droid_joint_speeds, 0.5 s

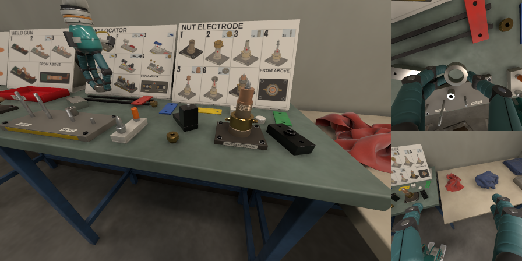R joints 11 88 65 142 -75 93 -45, 289 -308 374, 79 18 -59, 23 -97 2, 126, tips 0 -75 146, 12 74 147, -12 74 147. L joints 57 109 -64 99 -74 73 -79, 346 554 85, 1 1 -100, 11 -99 -1, 35, tips 0 26 145, 12 -26 146, -12 -26 147. Torso joints 483. Base. Head 37 31. Camera 180 54 182, 68 52 -52, 61 -80 0

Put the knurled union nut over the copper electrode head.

[0.00, 0.00, 0.00, 0.00, 0.00, 0.00, 0.00, 0.00, 0.000, 0.000, 0.000, 0.000, 0.000, 0.000, 0.000, 0.000, 0.000, 0.25, -0.07, 0.32, 0.16, 0.01, 0.48, 0.37, 0.84, 0.000, 0.000, 0.000, 0.000, 0.000, 0.000, 0.000, 0.000, 0.000, 0.000, 0.000, 0.000, 0.000, 0.00, 0.00]
